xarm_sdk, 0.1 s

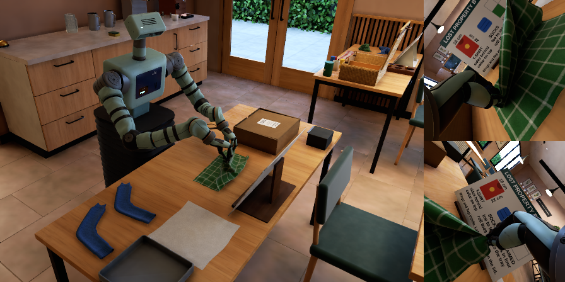R 678 -127 153, 28 0 -96, 87 42 26, 0, tips 11 37 104, 18 40 105, 4 36 103. L 563 110 48, 20 0 -98, -97 17 -20, 0, tips 13 -35 104, 18 -40 105, 4 -37 104. Base. Camera 1306 -1206 968, -48 72 -50, 83 56 2
right.set_servo_cartesian([677.5, -127.0, 153.0, 165.0, 6.8, 114.3])
right.set_gripper_position(0)
right.move_thumb(11.1, 36.7, 103.7)
right.move_index(18.3, 39.6, 104.7)
right.move_middle(3.5, 36.4, 103.0)
left.set_servo_cartesian([562.8, 109.9, 48.4, -168.7, 2.2, -99.8])
left.set_gripper_position(0)
left.move_thumb(12.7, -35.1, 104.4)
left.move_index(18.4, -40.2, 104.9)
left.move_middle(3.8, -37.5, 103.8)
base.move(0.0, 0.0, 0.0)

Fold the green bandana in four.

right.set_servo_cartesian([677.8, -127.3, 153.8, 165.0, 6.7, 114.2])
right.move_thumb(17.2, 69.3, 83.6)
right.move_index(14.0, 16.6, 90.7)
right.move_middle(4.5, 28.8, 98.4)
left.set_servo_cartesian([564.8, 108.5, 49.8, -168.2, 2.0, -99.8])
left.move_thumb(17.9, -69.1, 83.9)
left.move_index(13.7, -16.3, 90.2)
left.move_middle(4.3, -28.5, 98.2)
base.move(0.0, -0.2, 0.0)
